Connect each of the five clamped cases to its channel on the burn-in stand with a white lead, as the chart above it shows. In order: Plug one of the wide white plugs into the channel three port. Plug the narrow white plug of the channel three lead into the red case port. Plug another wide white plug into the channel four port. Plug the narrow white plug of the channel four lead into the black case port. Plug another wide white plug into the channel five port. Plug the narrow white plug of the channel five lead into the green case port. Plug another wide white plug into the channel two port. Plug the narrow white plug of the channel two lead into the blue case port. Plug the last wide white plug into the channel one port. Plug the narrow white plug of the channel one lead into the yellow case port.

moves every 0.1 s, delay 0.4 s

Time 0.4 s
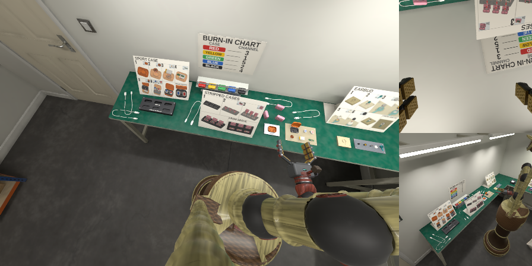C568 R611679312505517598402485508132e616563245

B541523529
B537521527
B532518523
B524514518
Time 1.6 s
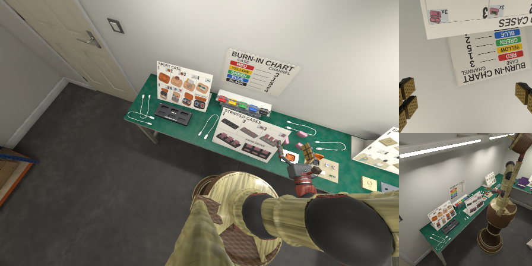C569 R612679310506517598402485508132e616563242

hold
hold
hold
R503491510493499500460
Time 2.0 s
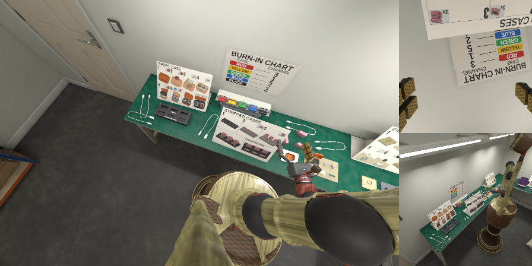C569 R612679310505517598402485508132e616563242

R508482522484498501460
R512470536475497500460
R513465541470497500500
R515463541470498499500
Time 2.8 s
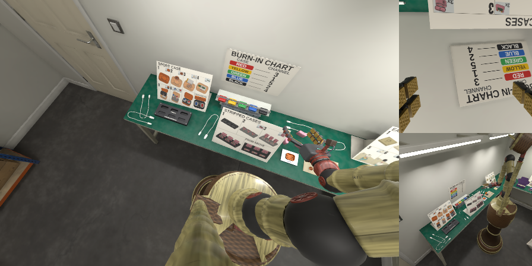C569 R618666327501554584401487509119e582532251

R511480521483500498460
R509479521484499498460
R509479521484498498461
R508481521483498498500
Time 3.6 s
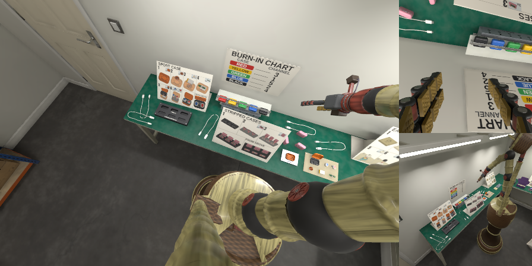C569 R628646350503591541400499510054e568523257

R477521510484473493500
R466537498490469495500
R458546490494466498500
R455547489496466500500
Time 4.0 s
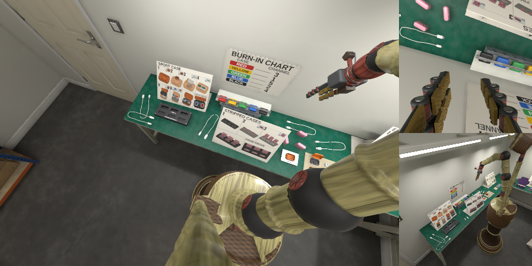C569 R628644358506598517400507494045e571527269

R453547492494466502500
R452545497491467504500
R451543503488469507500
R452540505486471509500
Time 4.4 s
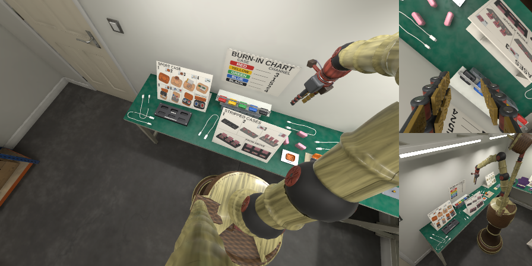C569 R613661356505600508414508450045e569529276

R456537504485474510500
R464534501486480510500
R477529497488489508500
R489521495492495505500
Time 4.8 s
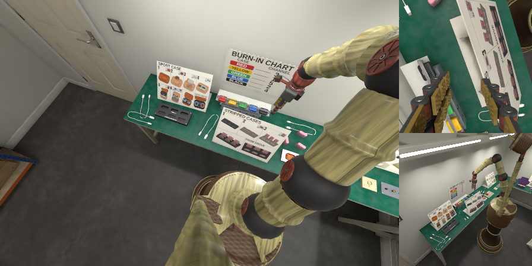C569 R591681357496599490448489415045e568537290

R498510495496499503500
hold
hold
R500498498
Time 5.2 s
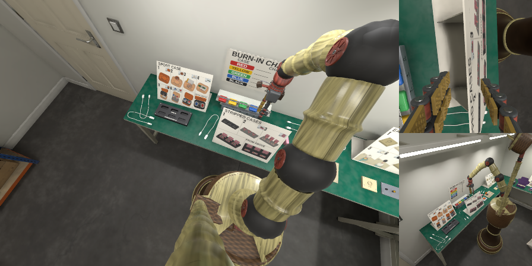C569 R582692356490596473464471411045e569548304

hold
hold
hold
R502497498
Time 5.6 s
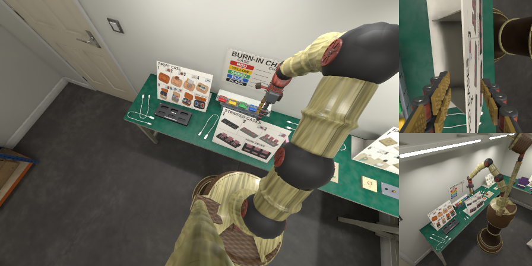C569 R582693356489596473463471412045e569549306

hold
hold
hold
hold
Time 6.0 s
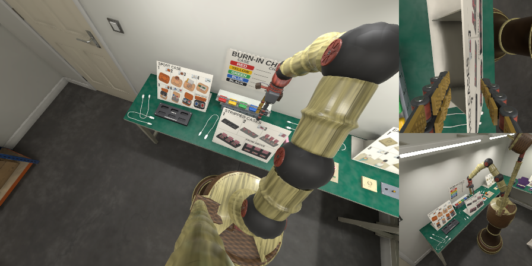C569 R582693356489596473463471412045e569549305

R500508497495499502485
R500516496490499504500
R500523494488500505500
R500521494489500504500
R498519490492500503500
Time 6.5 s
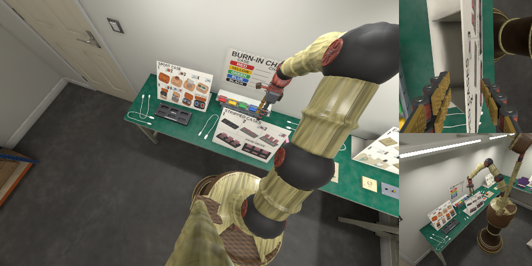C569 R582692356489596473463470412045e570550307

R497515490494500503500
R498508492
hold
hold
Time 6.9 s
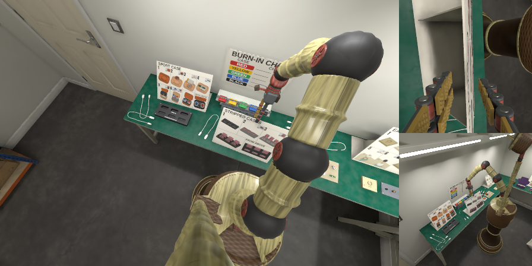C569 R581702353483588456467453418030e573561316

R500499499500500500470
hold
hold
hold
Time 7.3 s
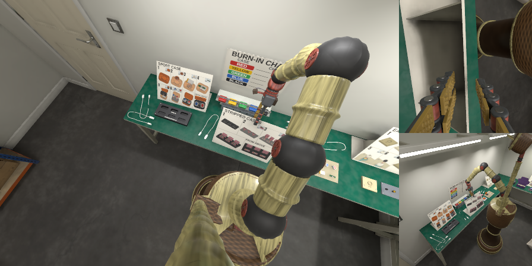C569 R581705352482587454467450420030e574564318

R501498498
hold
hold
hold
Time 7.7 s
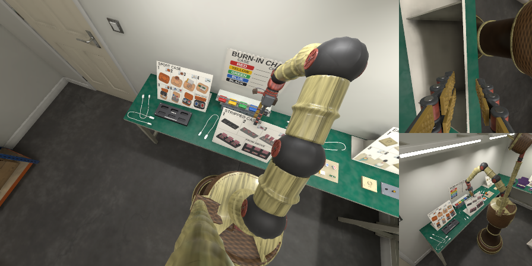C569 R581705352482587454467450420027e574564318

hold
hold
hold
hold
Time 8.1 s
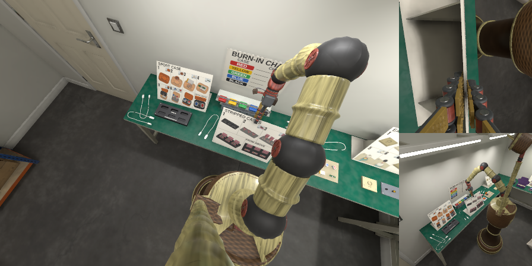C569 R581705352482587454467450420003e574564318

R501494494
R502491487500499500500
R503491478
R504494471500498500500
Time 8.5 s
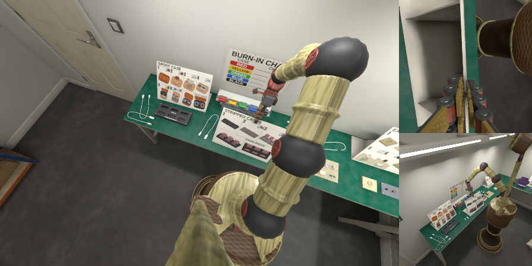C569 R581705352482587454467450420002e574564318

R504496466
R504498466499498501500
R503499471
R503500478
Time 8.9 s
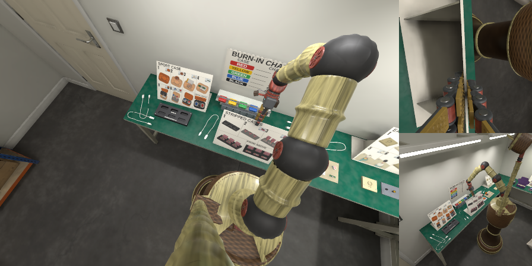C569 R582703345483587454468451419002e574559314

R502502486
R501504492499499500514
hold
R501501498500500500500
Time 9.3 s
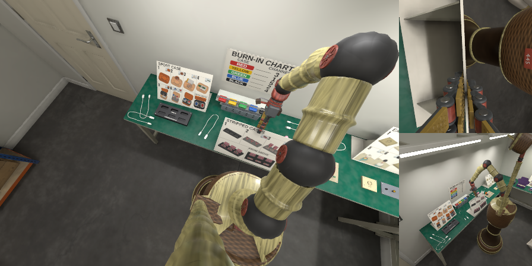C569 R583704333483587454470451418002e575556310

hold
hold
hold
R500498499
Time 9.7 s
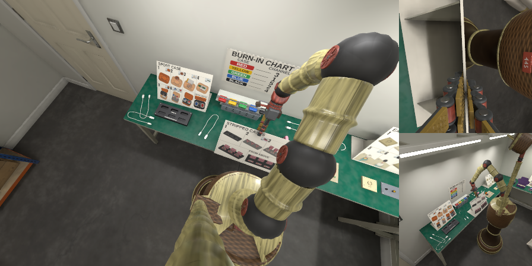C569 R584705332484587453470450419009e576556310

hold
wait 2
R503486504504500499530
R504473511508499497500
R499464518513495496500
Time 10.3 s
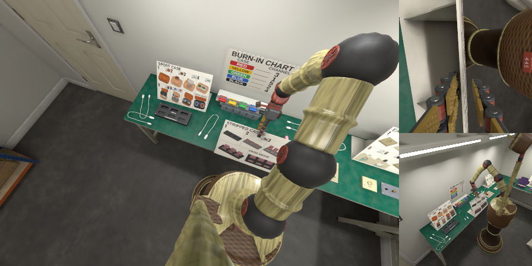C569 R584705332483587453470450419020e576556310

R488466520515491497500
R473472525518483498500
R461480528520477498500
R455484529520473498500
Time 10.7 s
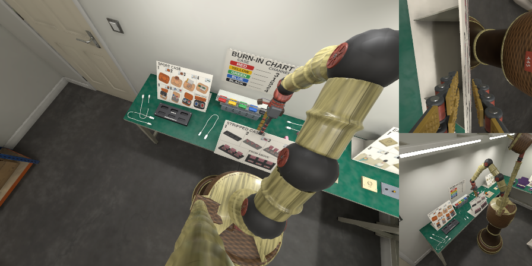C569 R584697336487592462471460413020e572548303

R454485529520472498500
R457485528519471499500
R460486524518470499500e479487486
R466487518515469499500
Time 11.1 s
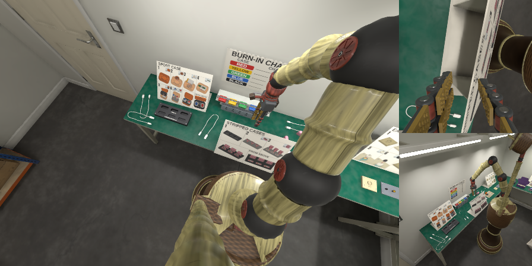C569 R568687349499599489502489401050e559537292

R470489513512468498500
R476493507509467497500
R480494503506467496500
R485495497504467495500
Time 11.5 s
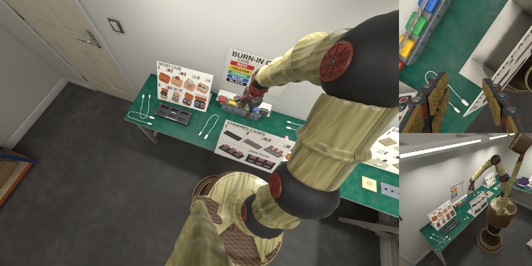C569 R554683358502599510538509408050e550532285

R489496494502466495500
R492497491501466494500
R492498491500466494500
R492498491500466493500
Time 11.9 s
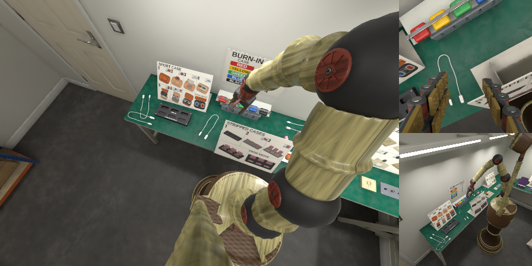C569 R545681359500598521580512441050e546530281

R492498491499466493500
R492498491499467493500
R492500492500467494500
R491503492500466494500
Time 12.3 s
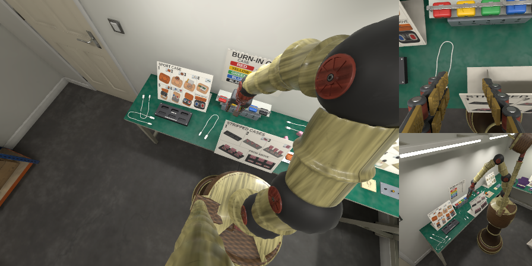C569 R542681357499598521598505479050e545529278

R491507493499466494500
R490511494499466494500
R489516495499466494500
R488520495498466495500
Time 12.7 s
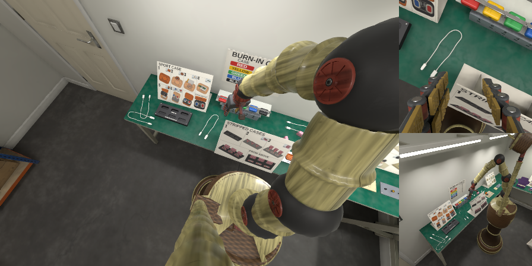C569 R538681354499598520596496526050e544529277

R487524496498466495500
R487527497498466495500
R486530497498466495500
R486531498497467495500
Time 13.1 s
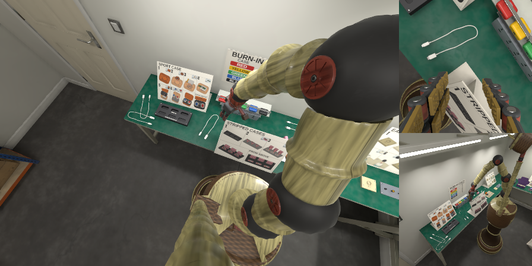C569 R533688352498598517573489568050e542532283

R485531498497466496500
R485531498498466497500
R486531497498466497500
R486531497498466497500
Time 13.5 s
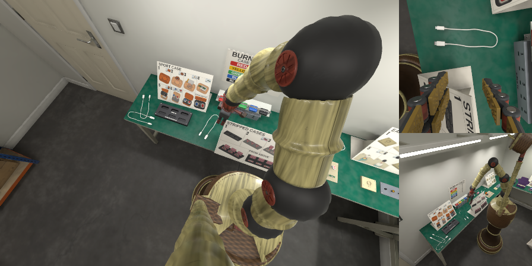C569 R528700352498599513533488594050e537539293

R486531497498466497500
R486531498498466498500
R486531498497466498500
R486531498497466498500
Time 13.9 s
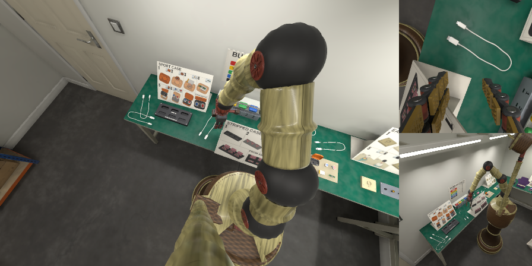C569 R522714351499600508485492598050e532549304

R486531498498466498500
R487534497498468499500
R489536498498472499500
R493533498499482500500
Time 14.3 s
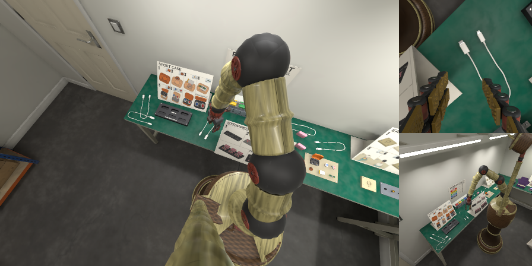C569 R516728351499600503440497580050e526560313

R497526499500491500500
R500514498
hold
hold
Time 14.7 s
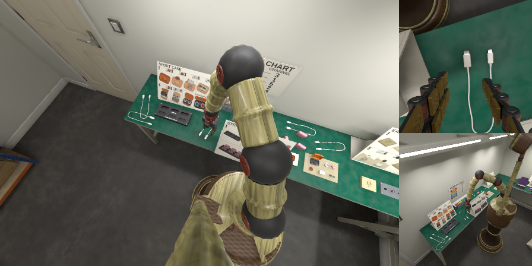C569 R511744350501600500414501551050e521572320

hold
hold
R500512500500501501481
R499525500500502501500
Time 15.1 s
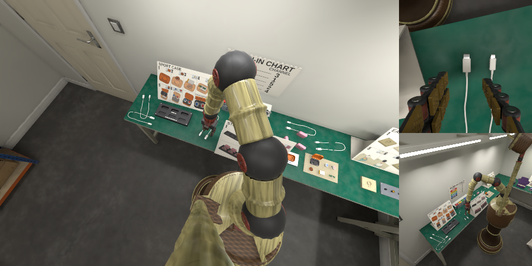C569 R511746350501600500413501550050e520576322

R500532498
R499527499500502500500
R500520498
R500513498501501500500
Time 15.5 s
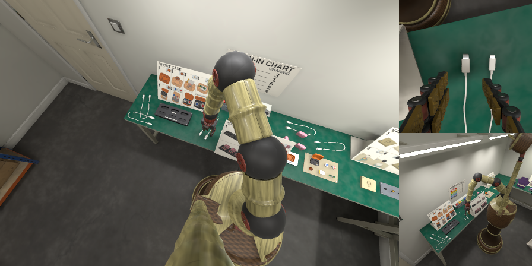C569 R511753350500600500414500551048e520581325

R501510498
R500510499
R500510499
R500509499
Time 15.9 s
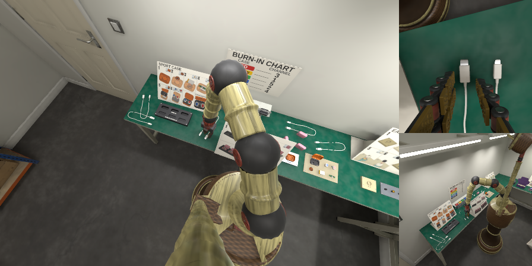C569 R511761350500600500415500553031e518589328

hold
hold
R501504499
R501502499500500500490
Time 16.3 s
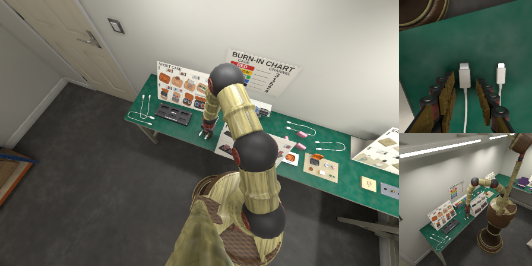C569 R510764350500600500415500553031e518593329

R501502499500500500490
R501502499500500500490
hold
hold
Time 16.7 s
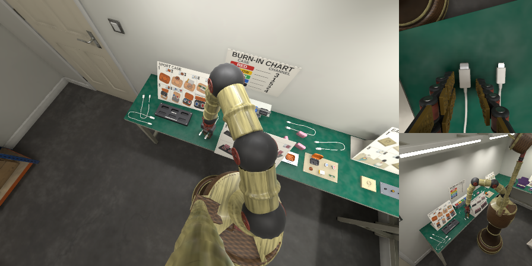C569 R510764351500600500415500553031e518593330

hold
R501502499500500500474
hold
hold
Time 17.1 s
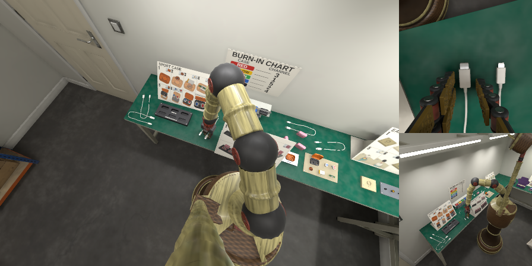C569 R510764351500600500415500553026e518593330

hold
hold
hold
hold
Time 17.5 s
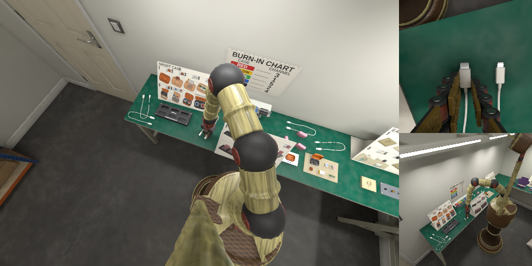C569 R510765351500600500415500553015e518593330

hold
R501488498
R501474498500501500500
R497458501502504500500
R492452501502509501500
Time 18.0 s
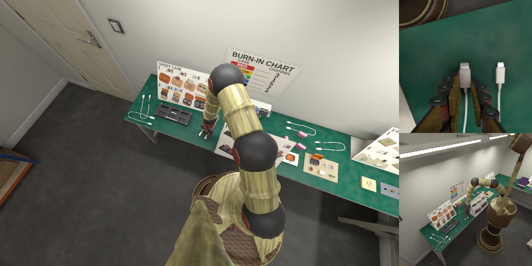C569 R511765351500600500415500553015e518593330

R484446504504518502500
R477443507506525504500
R475440509507529505500
R476440508506530506500
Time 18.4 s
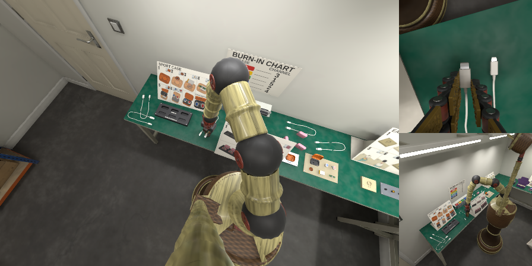C569 R509751350499600502418498557015e518580323

R480439507505530507500
R483438506504530508500
R486436505503530508500
R488436503502530508500
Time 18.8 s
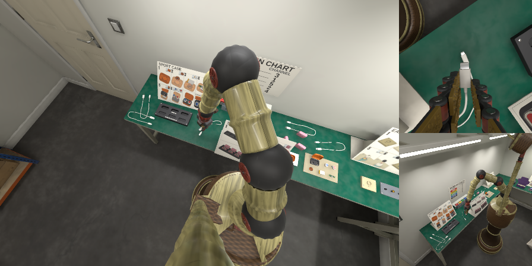C569 R500728354496599512446487583015e518561310

R490435503501529508500
R491436503501529509500
R491435504501529509500
R492436503500529509500
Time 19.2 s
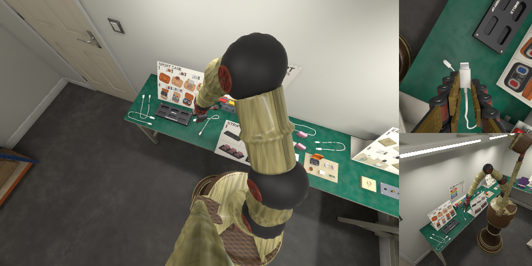C569 R493703357491598520486479597015e521544294

R492437503500528510500
R492440502500526510500
R493449502500522508500
R495461501500517506500
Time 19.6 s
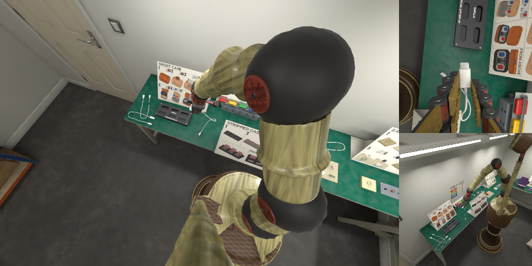C569 R489677358489596525529479593015e527532277

R497479501500509504500
hold
R501499499
R502499498500500500500
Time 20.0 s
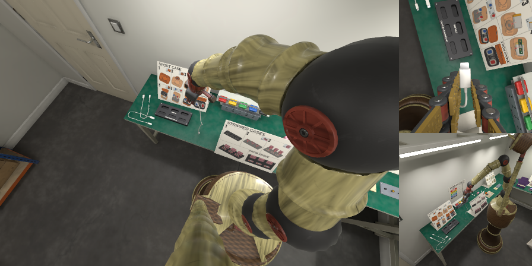C569 R486655360486594530560484578015e532525265

hold
hold
hold
R507497501
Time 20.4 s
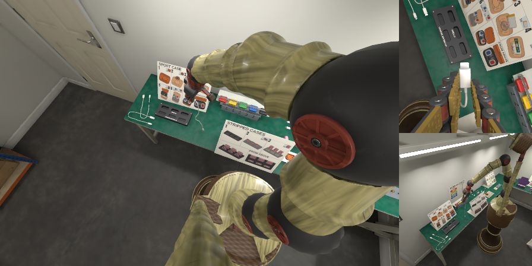C569 R486655360485594530561485578015e533525264

R515497505501500499500
R524497508
R530498510501501498500
R533497511501501497500
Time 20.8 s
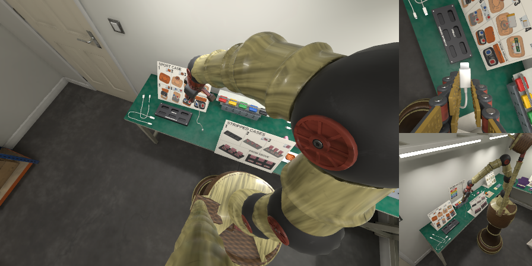C569 R487655360485594530561485578015e533525264

R535497511501501497500
R542497511501501497500
R550497512501502496500
R559497513502502495500
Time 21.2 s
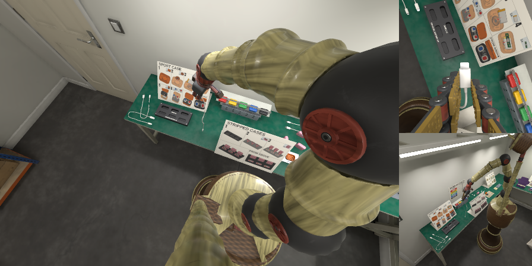C569 R497655365487594531561483577015e536525265

R565497513501502495500
R568497510501502495500
R569497507501502495500
R569498503500502494500
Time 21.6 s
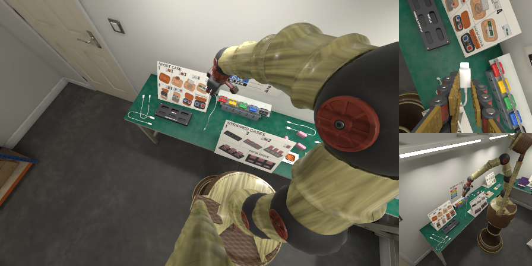C569 R517654370492594532562479576015e540525266

R569498500500502494500
R569498497499502494500
R570498494499502495500
R571498492499502495500
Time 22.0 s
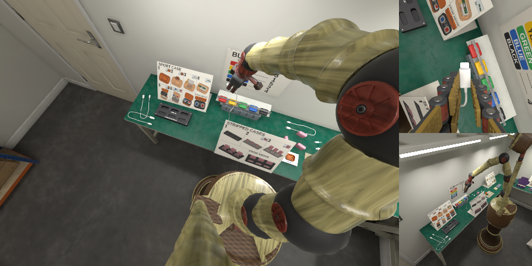C569 R547654375499595533562475575015e546525267

R571499490499502495500
R570498489498502495500
R570498488498502495500e521502510
R570499487498502495500
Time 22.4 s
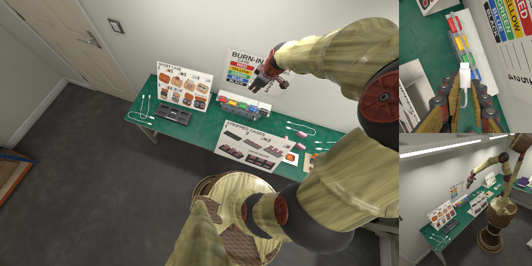C569 R575654373505595532562472573015e553526268

R567499488498502496500
R555503489497503497500
R541506493497504499500
R526515496497504500500
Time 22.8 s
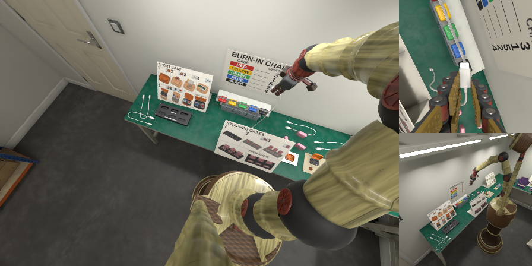C569 R599655370510595529562471573015e561527270

R516524498497504500500
R512536499497504501500
R508544500498504502500
R494550502498507504500
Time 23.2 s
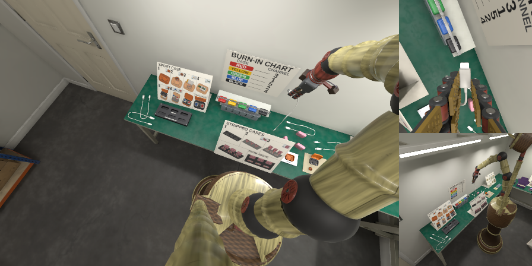C569 R617658367512596525565473571015e568530274

R478551505498510504500
R464550507497512505500
R456550508497513506500
R455548509498516506500
